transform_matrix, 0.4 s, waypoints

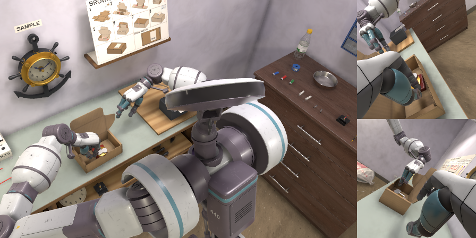R 671 -116 115, -4 49 -87, -7 87 49, 40, tips 21 17 153, 21 102 155, 9 54 93. L 585 121 63, 1 -5 -100, -3 100 -5, 0, tips 21 -51 153, 25 -68 155, 9 -54 86. Base. Camera -292 508 1367, 47 -49 -74, -63 -77 11
right matrix: -0.997 -0.067 -0.044 0.671 -0.080 0.870 0.486 -0.116 0.005 0.488 -0.873 0.115; gripper: 0.040; thumb: 0.021 0.017 0.153; index: 0.021 0.102 0.155; middle: 0.009 0.054 0.093
left matrix: -1.000 -0.026 0.007 0.585 -0.026 0.999 -0.046 0.121 -0.005 -0.046 -0.999 0.063; gripper: 0.000; thumb: 0.021 -0.051 0.153; index: 0.025 -0.068 0.155; middle: 0.009 -0.054 0.086
base: 0.000 0.000 0.000

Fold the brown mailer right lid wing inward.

right matrix: -0.992 -0.106 -0.073 0.699 -0.128 0.860 0.494 -0.106 0.010 0.500 -0.866 0.109; gripper: 0.020; thumb: 0.021 0.031 0.153; index: 0.022 0.084 0.155; middle: 0.009 0.054 0.092
left matrix: -1.000 -0.024 0.006 0.586 -0.025 0.999 -0.049 0.118 -0.005 -0.049 -0.999 0.019; thumb: 0.021 -0.053 0.152; index: 0.026 -0.065 0.154
